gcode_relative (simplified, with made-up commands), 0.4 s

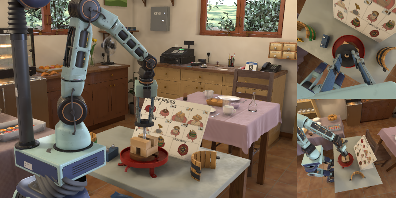R 412 -50 245, 17 17 -97, 70 -72 0, 39. Base. Camera -727 -914 674, 78 58 -23, 60 -80 1

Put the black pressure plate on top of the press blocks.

G91 G1 X1.6 Y0.9 Z-5.9 A0.0 B0.0 C0.0 S26.0
